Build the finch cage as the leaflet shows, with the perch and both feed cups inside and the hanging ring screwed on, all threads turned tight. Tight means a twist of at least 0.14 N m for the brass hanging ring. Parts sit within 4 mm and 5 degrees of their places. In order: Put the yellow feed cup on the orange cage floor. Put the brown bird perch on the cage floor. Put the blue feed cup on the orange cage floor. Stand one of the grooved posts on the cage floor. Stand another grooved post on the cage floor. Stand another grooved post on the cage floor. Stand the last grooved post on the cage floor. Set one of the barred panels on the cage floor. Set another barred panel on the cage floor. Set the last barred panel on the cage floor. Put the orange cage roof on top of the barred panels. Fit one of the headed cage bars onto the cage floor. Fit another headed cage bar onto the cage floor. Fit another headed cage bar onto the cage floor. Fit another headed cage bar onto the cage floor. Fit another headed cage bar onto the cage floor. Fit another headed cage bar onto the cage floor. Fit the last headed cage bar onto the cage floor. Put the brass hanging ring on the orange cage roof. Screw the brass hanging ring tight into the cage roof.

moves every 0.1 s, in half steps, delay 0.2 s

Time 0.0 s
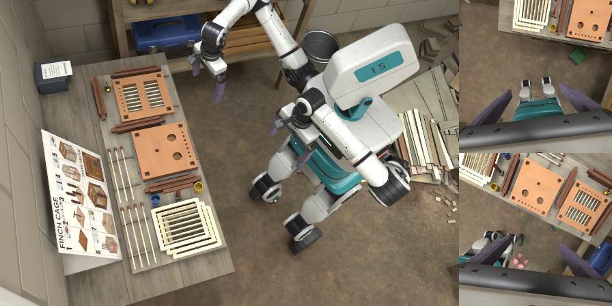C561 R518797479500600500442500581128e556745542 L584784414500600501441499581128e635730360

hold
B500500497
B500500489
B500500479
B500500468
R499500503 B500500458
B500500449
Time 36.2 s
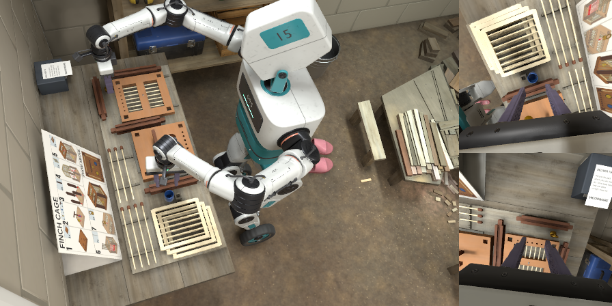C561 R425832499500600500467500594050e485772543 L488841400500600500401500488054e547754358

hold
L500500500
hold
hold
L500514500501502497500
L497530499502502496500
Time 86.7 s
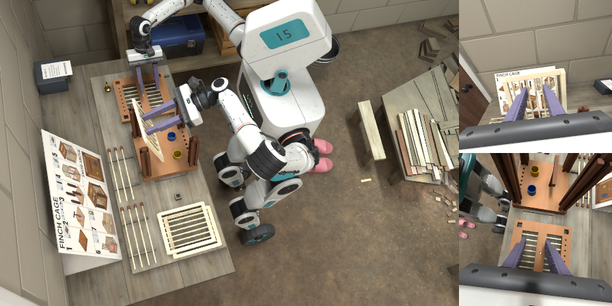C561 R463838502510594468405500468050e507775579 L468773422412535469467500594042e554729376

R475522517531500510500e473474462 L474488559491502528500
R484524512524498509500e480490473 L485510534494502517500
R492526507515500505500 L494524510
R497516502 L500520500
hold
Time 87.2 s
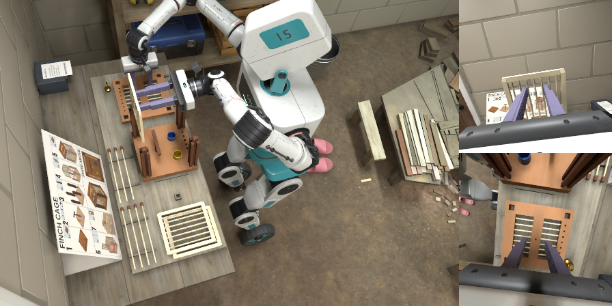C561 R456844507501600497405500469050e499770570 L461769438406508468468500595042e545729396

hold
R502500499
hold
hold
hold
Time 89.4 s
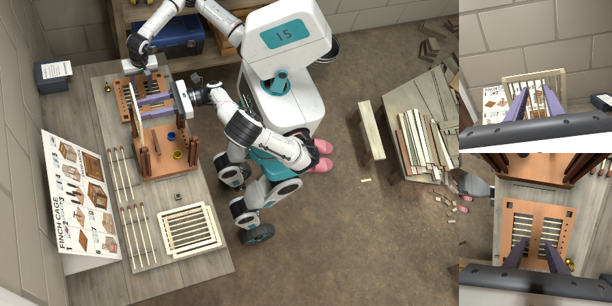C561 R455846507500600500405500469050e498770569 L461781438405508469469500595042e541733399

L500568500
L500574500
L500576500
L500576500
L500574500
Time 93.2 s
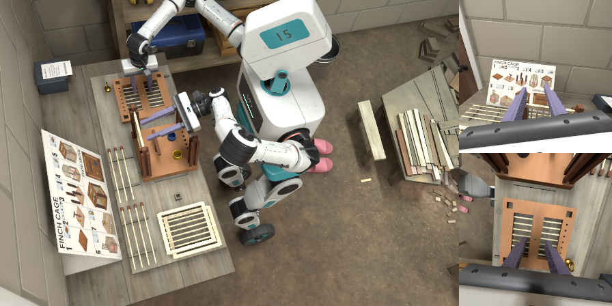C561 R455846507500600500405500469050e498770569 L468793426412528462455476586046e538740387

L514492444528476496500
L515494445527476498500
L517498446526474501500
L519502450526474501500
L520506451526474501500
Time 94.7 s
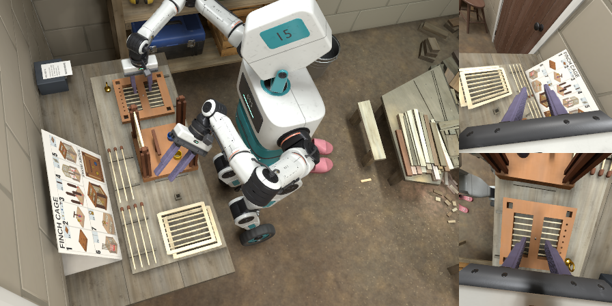C561 R455846508500600500405500469050e498770569 L487800390447564445423436498046e553742360

L534532487524470505500
L535530489524470505500
L533530490521472504500
L534532492521472504500
L533532493523470503500
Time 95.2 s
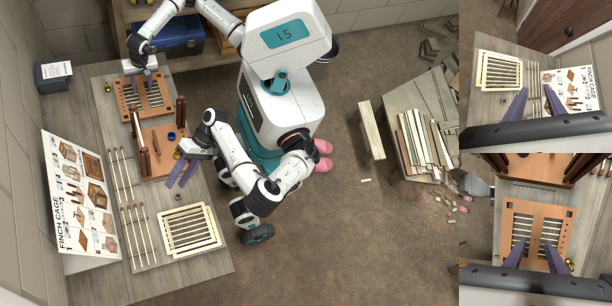C561 R455846507500600500405500469050e498770569 L496809385459575448432437463046e556747355

L533530493523470503500
L534530494523470503500
L535530496523470503500
L535530496522470501500
L534530494522470501500e526516478
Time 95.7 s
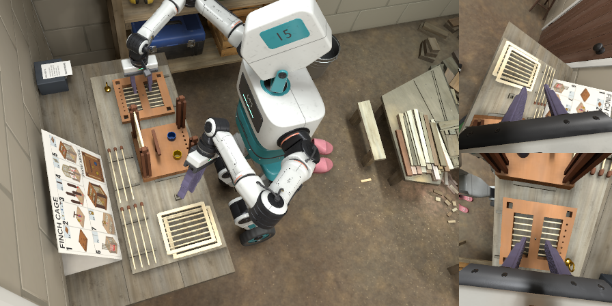C561 R455846507500600500405500469050e498770569 L505818384471584455449446433046e559752349

L534530494522470501500e529514479
L535528496521470500500
L535528496521470500500
L535528496521470500500
L536528495521470497500
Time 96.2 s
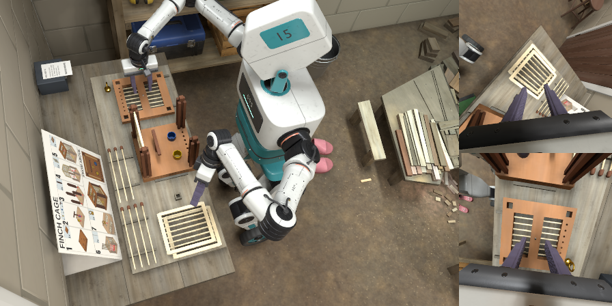C561 R455846507500600500405500469050e498770569 L515826382481592466472462412046e566757342

L535526493520470495500
L535526493520470495500
L535526493520470495500
L537526492520470498500
L536526491518468499500
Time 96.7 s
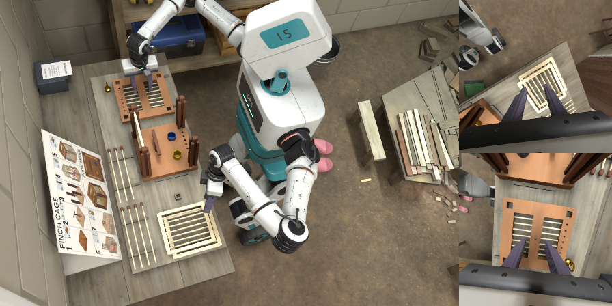C561 R455846507500600500405500469050e498770569 L525833381492598481499481402046e577765336

L532528488517468502500
L528528488515470505500
L518530492509478504500
L510530497505488501500
L502518499
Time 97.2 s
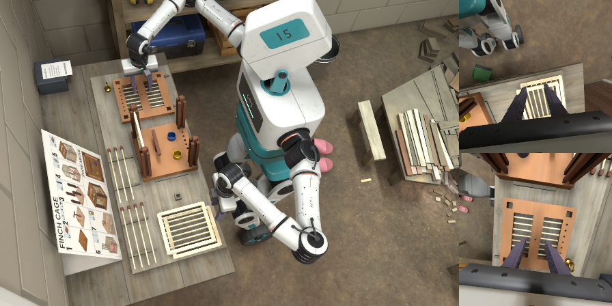C561 R455846507500600500405500469050e498770569 L534841378494600496527497404046e593774331

L500506500
L500500500500500500500
hold
B501500500
B510500500
B524500500
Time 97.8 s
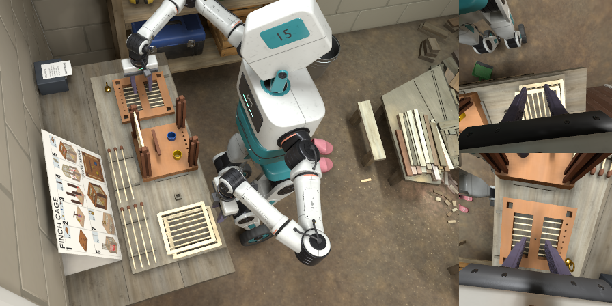C561 R455846507500600500405500469050e498770569 L534844377494600497531499405046e596776331

L495502499 B536500500
B539500500
B532500500
B516500500
hold
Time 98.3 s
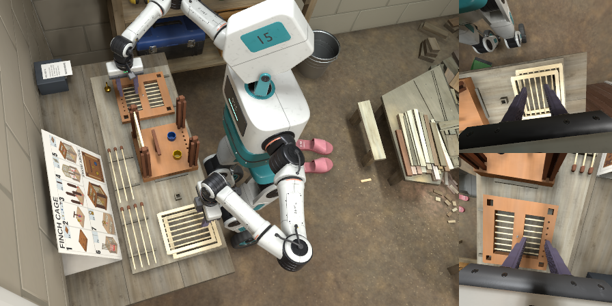C561 R440847502500600500405500469050e486770564 L519845372494600497531499405046e583776326

hold
hold
hold
hold
hold
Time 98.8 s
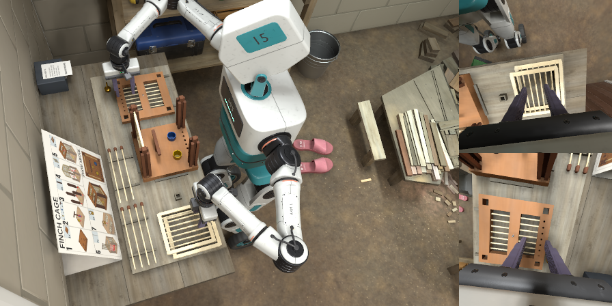C561 R439846502500600500405500469050e482770563 L518844372494600497531499405046e579776325

L500512500
L500526500
L500530500
L500524500499500503500
L501514502
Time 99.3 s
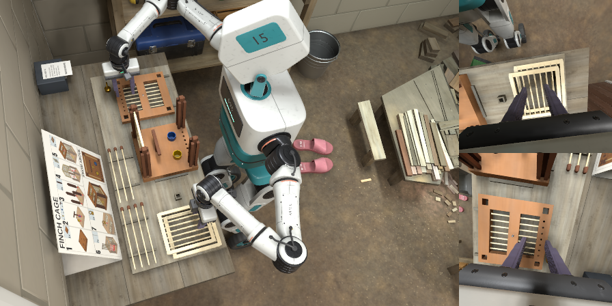C561 R439846502500600500405500469050e482770563 L518848372494600497531499405046e579777325

hold
hold
hold
L501516497
L501532497500498500500
L499534498
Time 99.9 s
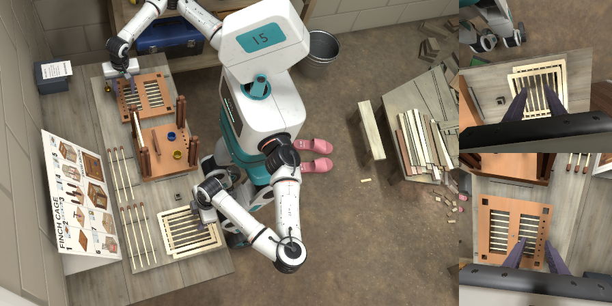C561 R439846502500600500405500469050e482770563 L518850372493600497531499405046e579778325

L500528500
L501522502
L500518500
hold
L500504500
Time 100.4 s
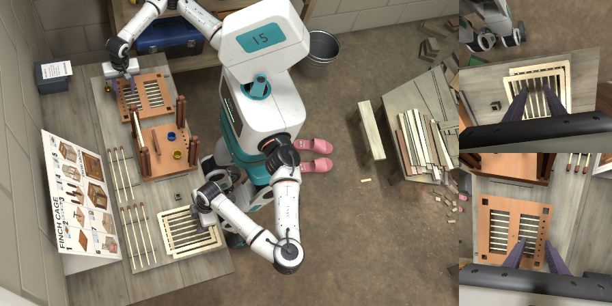C561 R439846502500600500405500469050e482770563 L518858372493600497531499405046e578781325

hold
L500500500
L500500500500500500460
L500500500500500500460
L500500500500500500460
hold
L500500500500500500460
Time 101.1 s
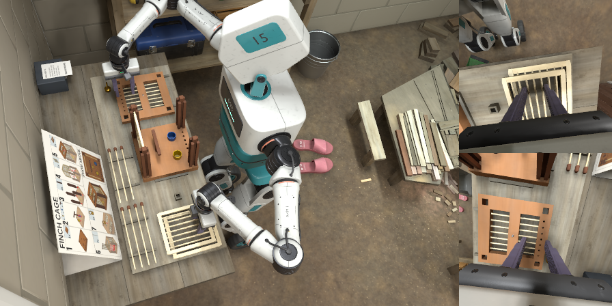C561 R439846502500600500405500469050e482770563 L518860372493600497531499405046e578781325

L500500500500500500490
L500500500500500500490
L500500500500500500490
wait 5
L500480500
L498458501502498499500
L490444510510494497500
L481440523518486494500
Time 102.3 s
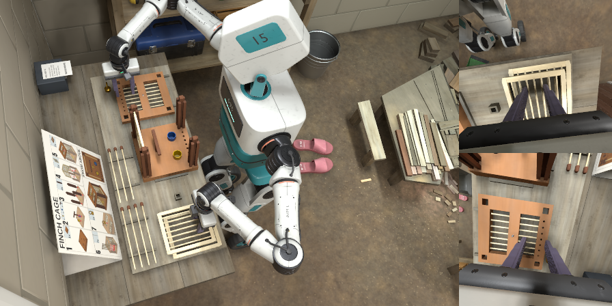C561 R439846502500600500405500469050e482770563 L518858372493600497531499405042e579781325

L472436532525480490500e476476502
L466434538528478488500e468474505
L466432541528478488500e465476507
L466432541526478489500e467478507
L464432542525476488500e467476507
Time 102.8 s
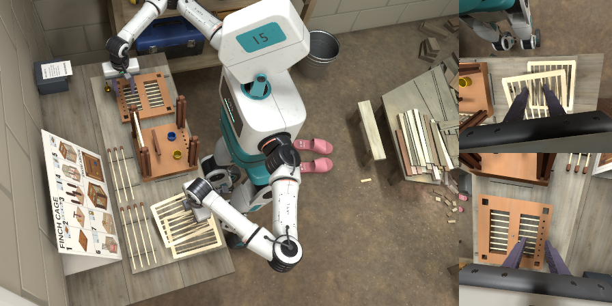C561 R439846502500600500405500469050e482770563 L512841378499599514545513412042e574775325

L464434542527476487500
L465434539526476485500
L465434539524474486500
L466432541524474486500
L467430542524474486500
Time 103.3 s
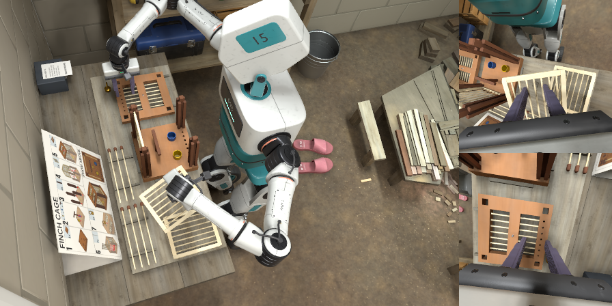C561 R439846502500600500405500469050e482770563 L502822390506592538566526429042e564769328

L465430543524474486500
L464428542524474486500
L465428543523474484500
L466426545524474486500
L466426545523474487500e486478512
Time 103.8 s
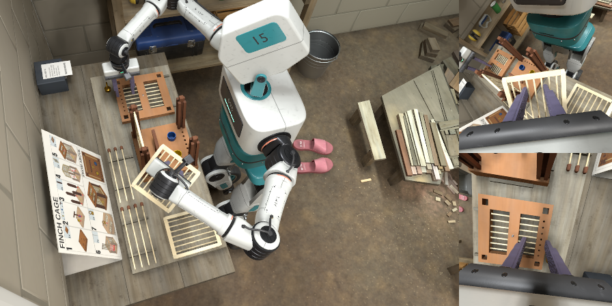C561 R439846502500600500405500469050e482770563 L493803401506580560585528455042e556766331

L469424546524472489500
L472424551525472488500
L475424556525474488500
L481428562526476489500
L489434569527476491500
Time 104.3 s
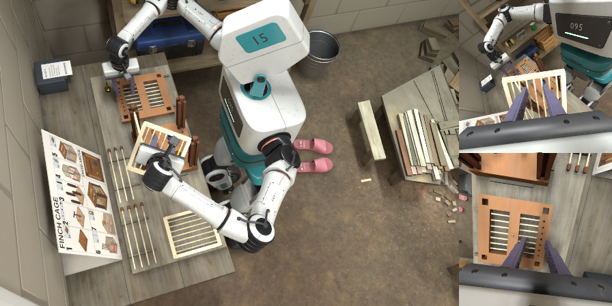C561 R439846502500600500405500469050e482770563 L484782414498564577596523484042e552761335

L499452579530476492500
L504468590531476494500
L503484597531478494500
L496494601532480495500
L486500603535482496500
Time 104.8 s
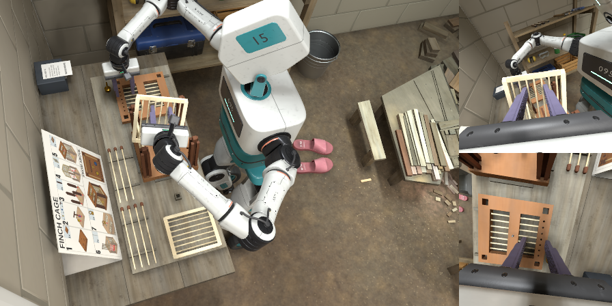C561 R439846502500600500405500469050e482770563 L482767435484543589598514512042e552759335

L475502600535484496500
L470506589531488498500
L471512570527492498500
L484524540516496500500
L495532512
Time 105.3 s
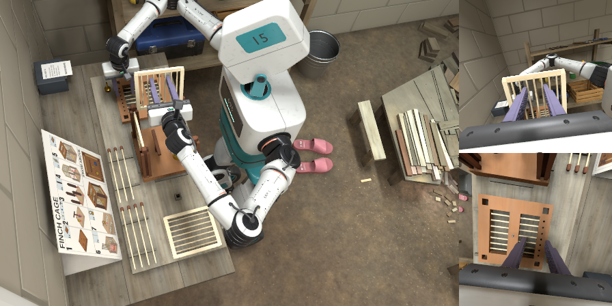C561 R439846502500600500405500469050e482770563 L477766462470516594595503530042e542763339

L500522500501500502500
hold
L500502500
hold
hold
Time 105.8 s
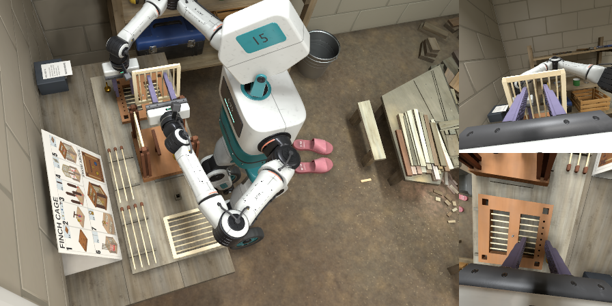C561 R439846502500600500405500469050e482770563 L475771467469509595595500531042e537769340

L499504498
L499510498
L499516498
L499518498
L500520500
L500520500
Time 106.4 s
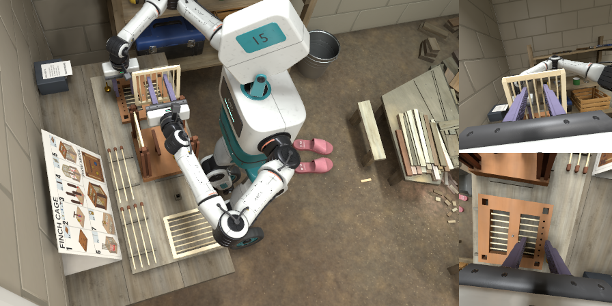C561 R439846502500600500405500469050e482770563 L475773467469509595595500531042e537771340

L500518500
L500518500
L500516500
L500514500
L500508500
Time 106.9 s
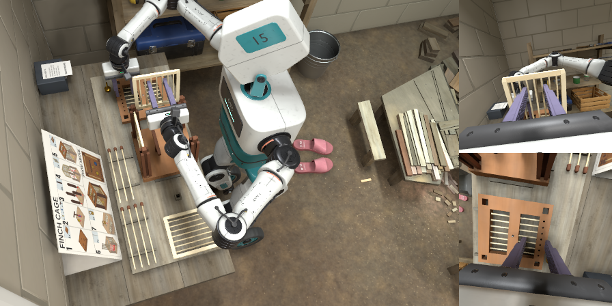C561 R439846502500600500405500469050e482770563 L475778467469509595595500531042e536775340

hold
L500500500
hold
L500502500
L500518500
L500538500
L500556500
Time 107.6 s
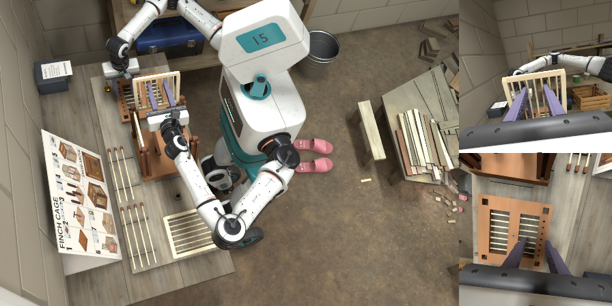C561 R439846502500600500405500469050e482770563 L475781467469509595595500531042e536776339

L500568500
L500574500
L500576500
L500576500499500498500
L500574500
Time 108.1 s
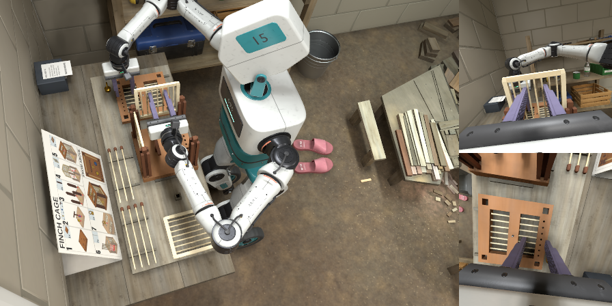C561 R439846502500600500405500469050e482770563 L475796467469509595595500531042e536789339

L500570500
L500564500
L500548500
L500532500
L500522500
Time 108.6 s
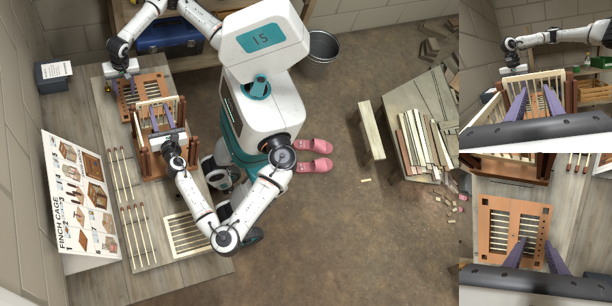C561 R439846502500600500405500469050e482770563 L475816467469509595595500531042e538805341

L500518500
hold
L500502500
hold
hold
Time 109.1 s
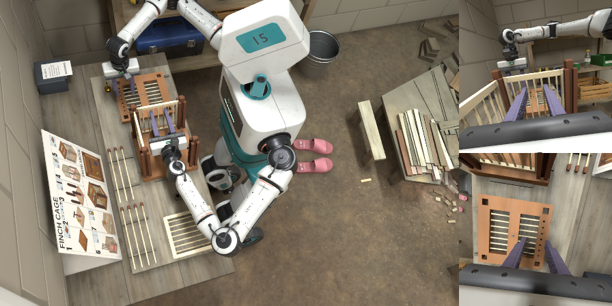C561 R439846502500600500405500469050e482770563 L475822467469509595595500531042e539810342

L500502500500500500510
L500502500500500500504
hold
hold
hold
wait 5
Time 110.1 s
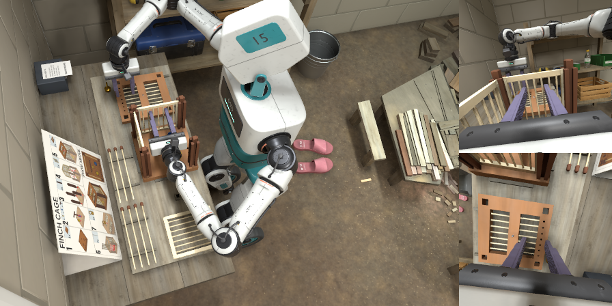C561 R439846502500600500405500469050e482770563 L475822467469509595595500531046e539810342

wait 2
L506498483
L511492468
L511472471
L508450482
L502432492
L500422496
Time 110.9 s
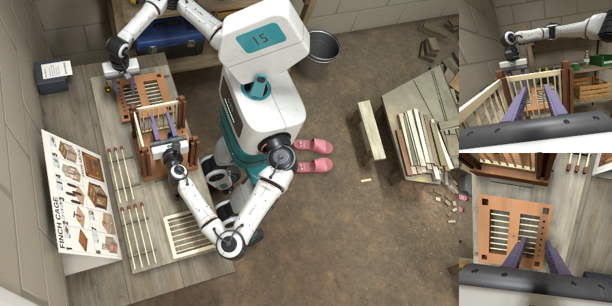C561 R439846502500600500405500469050e482770563 L477820462469509594595500532046e543808338

L506428490494504501500
L510448478486508504500e510436485
L515478461478512506500e522448483
L519506450473516509500e524458486
L524518445471520510500
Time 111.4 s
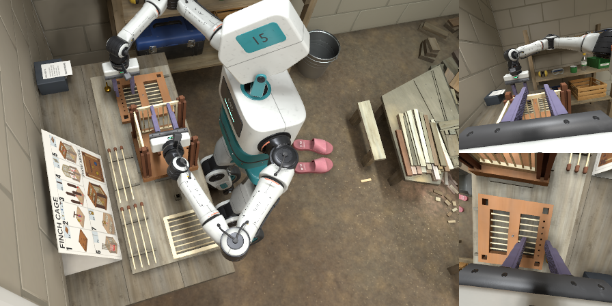C561 R439846502500600500405500469050e482770563 L478801458471514595596503529046e543790335

L524522445469522511500
L524524445469522511500
L524524445472522512500
L524524445475522512500
L524524445475524512500
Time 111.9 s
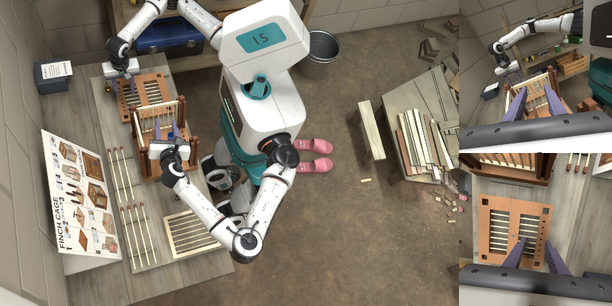C561 R439846502500600500405500469050e482770563 L484805443486538591598517508046e549781331

L524524445473524513500
L524526445473524513500
L524526445475526512500
L524526445476526514500
L524528445477524516500
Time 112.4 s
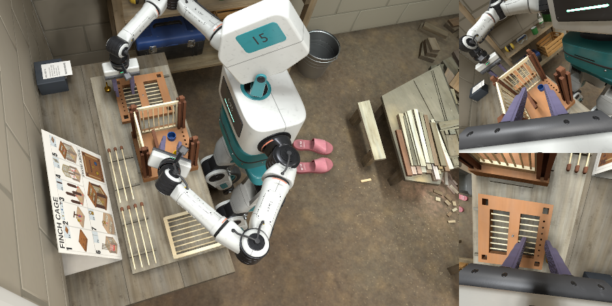C561 R439846502500600500405500469050e482770563 L491812428499558581594529481046e553778330

L526530446477524516500
L527532447477524516500
L528532449477524516500
L532534451475524517500
L534536455475524517500
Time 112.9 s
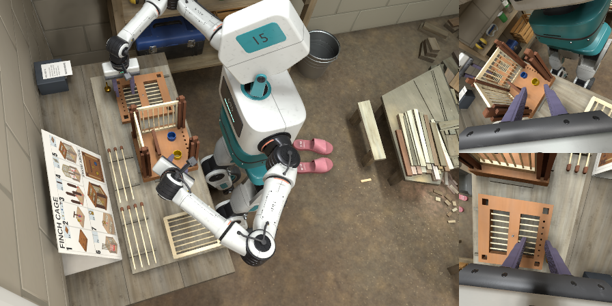C561 R439846502500600500405500469050e482770563 L497820413506575566581535453046e557777329

L536538458475524517500e530496492
L538538457475522517500e537494492
L539538452475522517500
L539536447474522515500
L536536442472520516500
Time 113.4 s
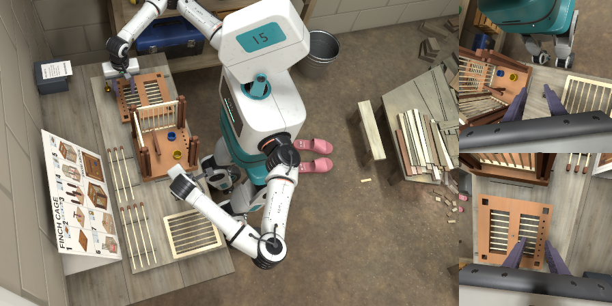C561 R439847502500600500405500469050e482770563 L507830400505589545562533429046e565776327

L534536439471518514500
L534536434470518513500
L533538430469518511500
L532540428468516509500
L531542434470514508500
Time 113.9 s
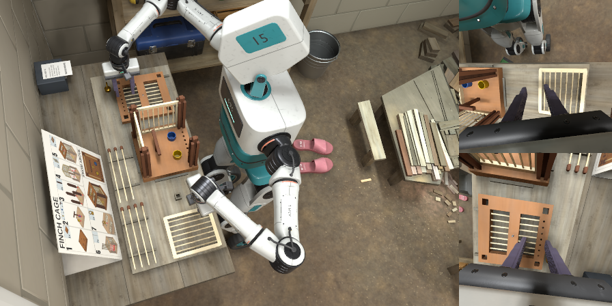C561 R439846502500600500405500469050e482770563 L517840383497598520542519412046e579779325

L520540454477510504500
L509536476487506501500
L502522492
hold
hold
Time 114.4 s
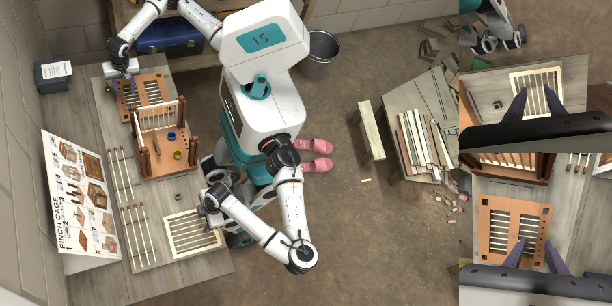C561 R439846502500600500405500469050e482770563 L523851369492600498531501405046e589783325

L500516500
L502532499501498502500
L502534499
L501528502
L499524503
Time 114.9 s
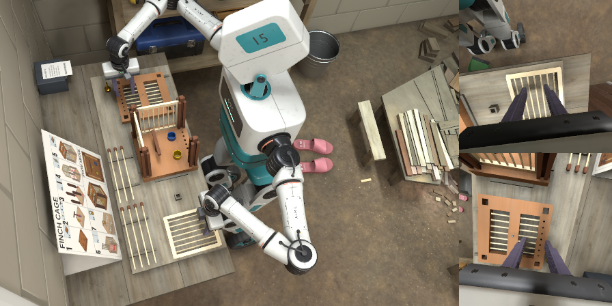C561 R439846502500600500405500469050e482770563 L523856369492600498531501405046e589784325

L500518500
L499510498
hold
L500500500
hold
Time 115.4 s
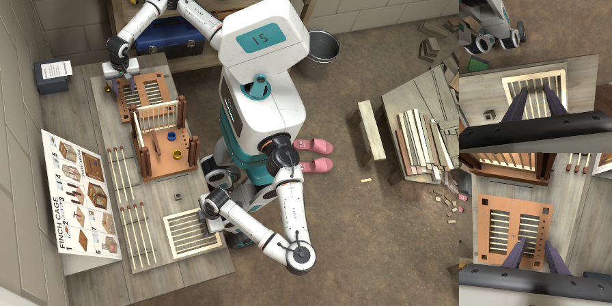C561 R439846502500600500405500469050e482770563 L523862369491600498532501405046e589785325

L500500500500500500460
L500500500500500500460
L500500500500500500460
hold
L500500500500500500490
L500500500500500500490
L500500500500500500490
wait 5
R517488506 L500480500
R539478512 L498460501
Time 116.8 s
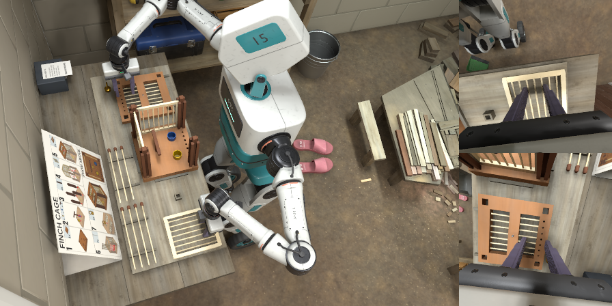C561 R439846502500600500405500469050e482770563 L523862369491600498532501405042e589785325

R561480522 L495452507510494497500
R574492529 L489454513521488492500e497486502
R558510520 L482456517528484488500e490484499
R531524510 L480456521530482487500
R512520505 L478456522530482487500
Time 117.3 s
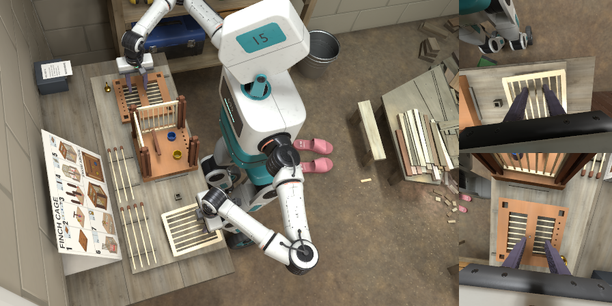C561 R453843507499600499405499469050e489771571 L522851371495600508538510408042e589783325

L476456523530480487500
L476456523529480486500
L476454523528480484500
L477454520528480484500
L475456521525478483500
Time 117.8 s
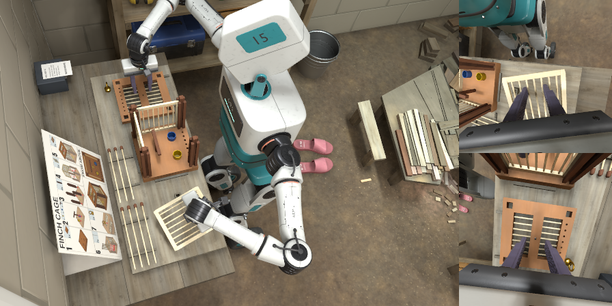C561 R455846508500600500405500469050e491773574 L515838377504593536556527422042e583781325

L476454523525478483500
L476452523525478483500
L475452524524478482500
L474450522524478482500e480490502
L474448522524476482500e483488503
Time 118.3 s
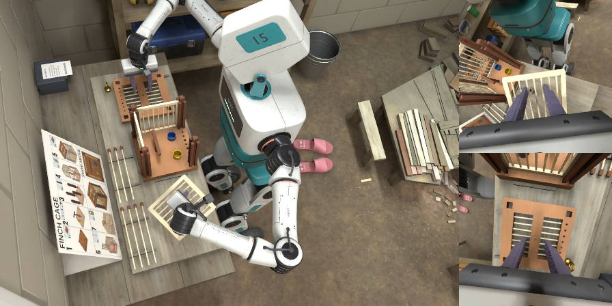C561 R455846508500600500405500469050e491773574 L509825383509581559576533444042e576779325

L475448524524476482500
L474446527522476483500
L471444526522476483500
L474442527522476483500
L475440528523474484500
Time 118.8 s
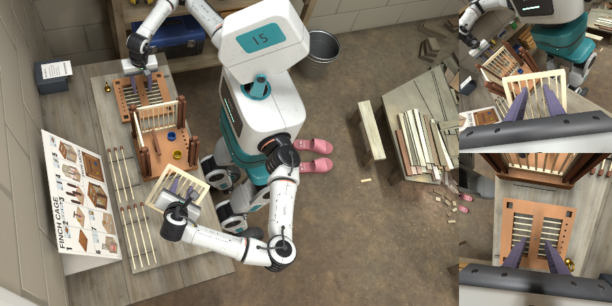C561 R455846507500600500405500469050e491773574 L501811390506564577591527470042e571777326

L477436532523474484500
L481434534523474484500
L485434541524474486500
L490432547525474488500
L494432554527474491500
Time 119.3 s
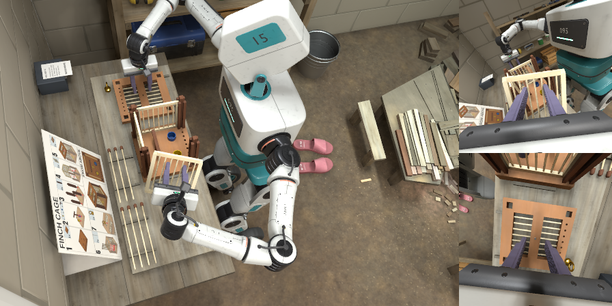C561 R455846507500600500405500469050e491773574 L495793399495546589599515498042e571776326

L496432560528474493500
L492430567529476495500
L484430572529478497500e507492500
L476444567528484500500e491492501
L474464554526488501500
